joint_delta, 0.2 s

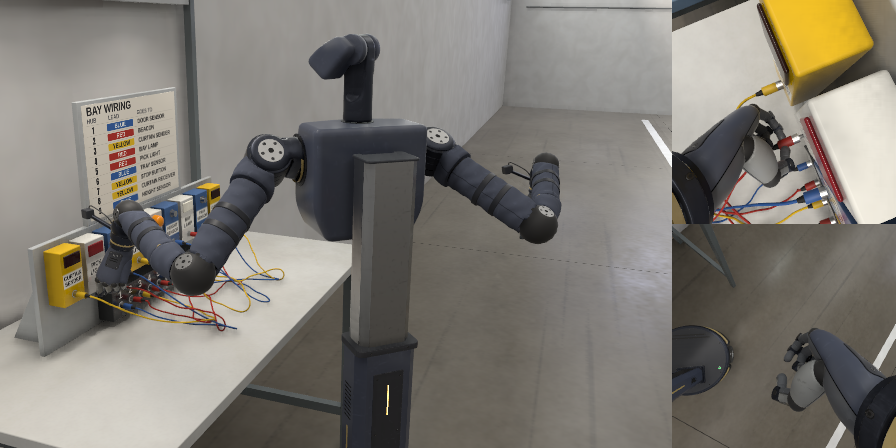R joints -60 27 83 118 76 -103 3, 61 -544 209, -36 41 -84, 70 -47 -53, 11, tips 17 29 106, 18 65 108, 7 43 74, -10 41 66, -22 39 59. L joints -41 37 51 118 43 -92 134, 266 586 139, 63 -9 -77, 62 -54 57, 3, tips 18 -34 106, 19 -58 107, 7 -45 63, -10 -44 55, -23 -42 51. Torso joints 831. Base. Camera -1438 679 803, 88 -37 -29, -38 -92 2

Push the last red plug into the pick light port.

R500500500502500499503501t500500500i500500500m500500500r500500500l500500500 L508510497485502502497497t502491496i501508495m500500500r500501500l500500500
